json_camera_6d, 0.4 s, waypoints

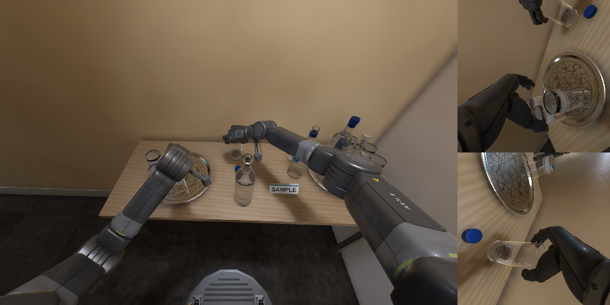R 36 -54 825, 4 10 99, -100 -5 5, 62, tips 15 7 124, 24 84 126, 6 84 125, -10 40 66, -21 39 59. L -206 50 640, -55 45 70, -24 72 -65, 90, tips 15 6 124, 24 -99 126, 6 -100 126, -10 -40 66, -21 -39 60. Base. Head 0 47. Camera 698, 0 -67 -74
{"right": {"position": [0.036, -0.054, 0.825], "rotation": [-0.058, 0.994, -0.095, -0.997, -0.054, 0.048], "gripper": 0.062, "thumb": [0.015, 0.007, 0.124], "index": [0.024, 0.084, 0.126], "middle": [0.006, 0.084, 0.125], "ring": [-0.010, 0.040, 0.066], "little": [-0.021, 0.039, 0.059]}, "left": {"position": [-0.206, 0.050, 0.640], "rotation": [0.799, 0.528, 0.289, -0.238, 0.719, -0.653], "gripper": 0.090, "thumb": [0.015, 0.006, 0.124], "index": [0.024, -0.099, 0.126], "middle": [0.006, -0.100, 0.126], "ring": [-0.010, -0.040, 0.066], "little": [-0.021, -0.039, 0.060]}, "base": [0.000, 0.000, 0.000], "head": [-0.001, 0.821]}

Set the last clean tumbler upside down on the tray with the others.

{"right": {"position": [0.036, -0.055, 0.825], "rotation": [-0.058, 0.994, -0.095, -0.997, -0.054, 0.048], "gripper": 0.041, "thumb": [0.018, 0.055, 0.111], "index": [0.022, 0.061, 0.121], "middle": [0.005, 0.061, 0.119], "ring": [-0.010, 0.040, 0.063], "little": [-0.021, 0.039, 0.057]}, "left": {"position": [-0.205, 0.050, 0.640], "rotation": [0.801, 0.524, 0.288, -0.238, 0.722, -0.650], "gripper": 0.090, "thumb": [0.015, 0.006, 0.124], "index": [0.024, -0.099, 0.126], "middle": [0.006, -0.100, 0.126], "ring": [-0.010, -0.040, 0.066], "little": [-0.021, -0.039, 0.060]}, "base": [0.000, 0.000, 0.000], "head": [0.000, 0.820]}
